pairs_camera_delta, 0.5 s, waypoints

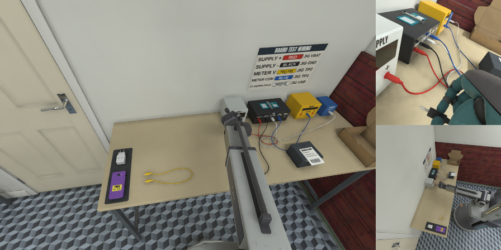R 306 46 1036, -3 47 88, 99 -9 9, 0, tips 18 37 104, 19 58 104, 7 33 70, -8 28 64, -17 31 57. Base. Head 0 46. Camera 849, 0 -69 -72

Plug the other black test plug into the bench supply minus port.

position x=-3 y=-1 z=+17 thumb thumb_x=+1 thumb_y=+10 thumb_z=-6 index index_x=+1 index_y=-10 index_z=-5 middle middle_x=+0 middle_y=+0 middle_z=+0 ring ring_x=+0 ring_y=+0 ring_z=-1 little little_x=+0 little_y=+0 little_z=+1 | base forward=+0 left=+0 turn_left=+0.0 | head pan=-0.1 tilt=+0.0
